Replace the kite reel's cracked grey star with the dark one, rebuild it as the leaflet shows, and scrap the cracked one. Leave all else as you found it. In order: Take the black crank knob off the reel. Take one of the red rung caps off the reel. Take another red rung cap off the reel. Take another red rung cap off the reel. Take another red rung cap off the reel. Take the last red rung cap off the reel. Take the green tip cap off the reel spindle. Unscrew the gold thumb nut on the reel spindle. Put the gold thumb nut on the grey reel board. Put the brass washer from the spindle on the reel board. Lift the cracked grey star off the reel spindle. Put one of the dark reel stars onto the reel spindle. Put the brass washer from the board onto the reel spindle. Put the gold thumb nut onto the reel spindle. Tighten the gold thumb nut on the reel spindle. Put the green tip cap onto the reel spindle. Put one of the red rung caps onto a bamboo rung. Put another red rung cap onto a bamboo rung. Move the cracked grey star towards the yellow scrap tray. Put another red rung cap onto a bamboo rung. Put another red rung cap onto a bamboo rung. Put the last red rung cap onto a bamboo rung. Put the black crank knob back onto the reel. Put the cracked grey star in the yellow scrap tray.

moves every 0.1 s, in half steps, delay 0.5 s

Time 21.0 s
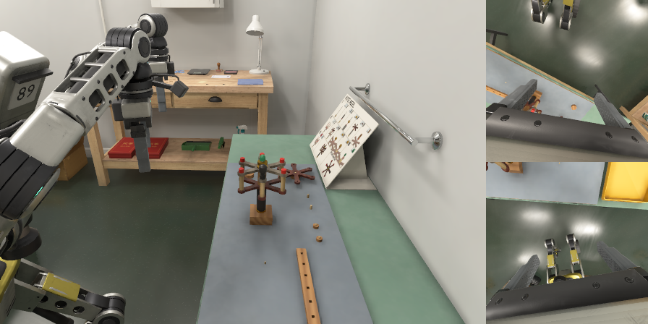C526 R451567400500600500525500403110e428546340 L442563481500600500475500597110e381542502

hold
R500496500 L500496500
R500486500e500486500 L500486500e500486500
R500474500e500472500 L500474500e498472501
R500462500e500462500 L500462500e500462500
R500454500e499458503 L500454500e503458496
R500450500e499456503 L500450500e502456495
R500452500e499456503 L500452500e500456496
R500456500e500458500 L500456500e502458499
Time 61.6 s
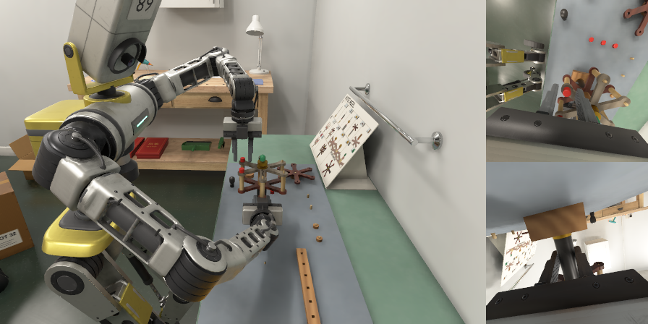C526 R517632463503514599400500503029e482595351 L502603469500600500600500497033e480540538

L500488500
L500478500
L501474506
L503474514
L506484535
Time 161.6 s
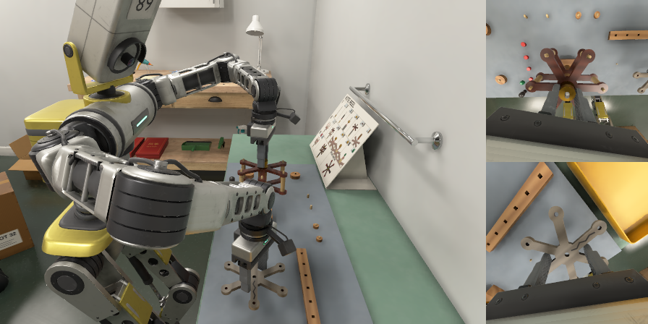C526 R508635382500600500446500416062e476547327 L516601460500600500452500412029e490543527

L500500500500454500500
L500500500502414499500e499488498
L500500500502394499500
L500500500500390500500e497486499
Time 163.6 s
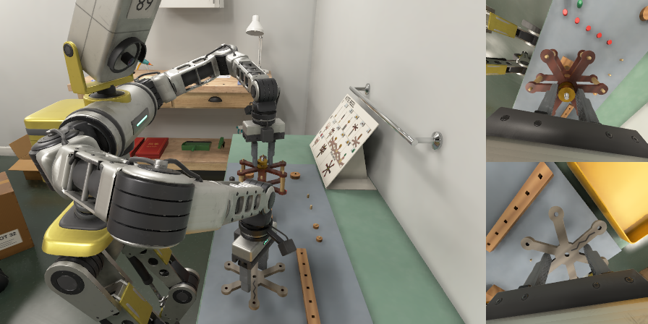C526 R508635382500600500446500416062e476547327 L516601460500600500590500543036e488536526

L500498500500390500500
L500500500500390500500e495480494
L500500500500390500500
L500500500500390500500
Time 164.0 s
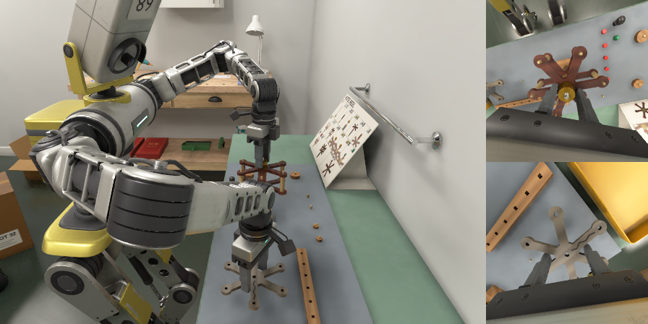C526 R508635382500600500446500416062e476547327 L516601460500600500530500595036e487532525

L500500500500390500500e494478492
L500500500500390500500
L500500500500390500500
L500500500500398500500e492478488
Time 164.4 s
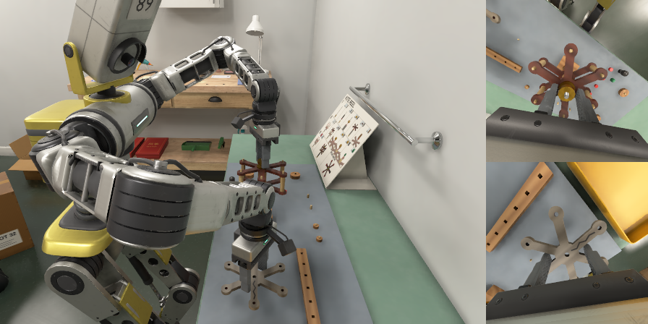C526 R508635382500600500446500416062e476547327 L516601460500600500451500587036e486528523

L500500500500436500500
L500498500500476500500
hold
hold
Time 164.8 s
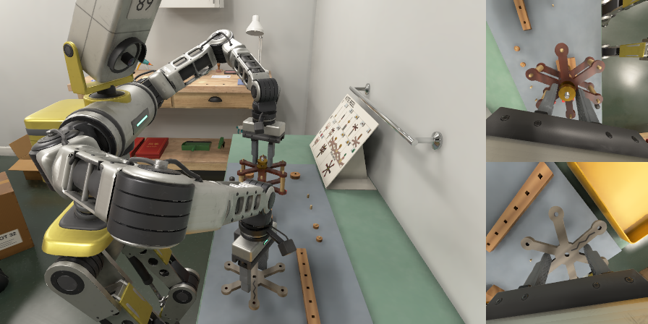C526 R508635382500600500446500416062e476547327 L516601460500600500403500523036e485524521

L500500500499502498464
hold
L500500500500500500500
hold
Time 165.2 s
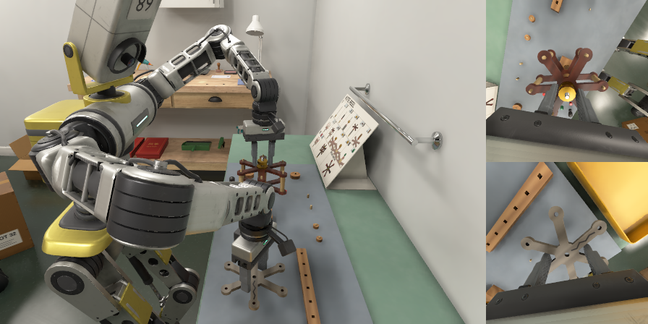C526 R508635382500600500446500416062e476547327 L516601460499600500401500484036e484522520

L500500500500508500500
L500500500500546500500
L500500500500586500500
L500500500500606500500e505518511
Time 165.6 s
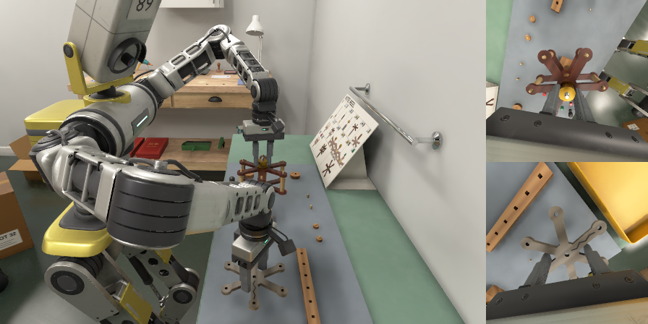C526 R508635382500600500446500416062e476547327 L516601460500600500401500484027e484522520

L500500500500610500500
L500500500500610500500
L500500500500610500500e504518509
L498500501500610500500
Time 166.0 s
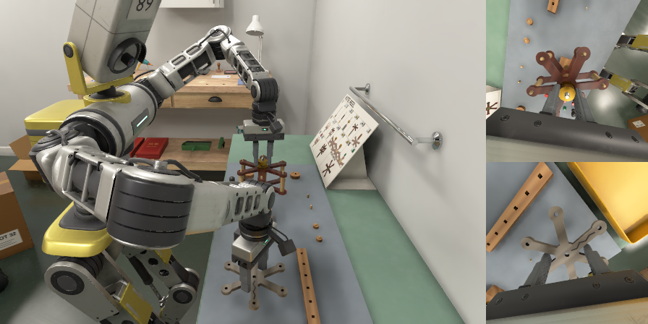C526 R508635382500600500446500416062e476547327 L516601460500600500400500508027e485524521

L498500501500610500500
L500500500500610500500e504516505
L500500500502610499500
L500502500502610499500
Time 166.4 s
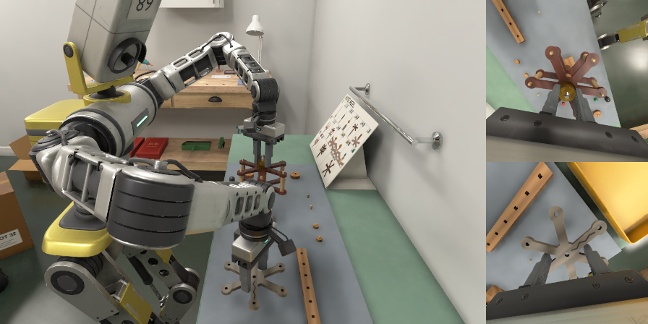C526 R508635382500600500446500416062e476547327 L516601460500600500437500578027e486528523

L501502502501610502500e504516505
L501502502501610502500
L498502501502610499500e504512503
L498502501502610499500
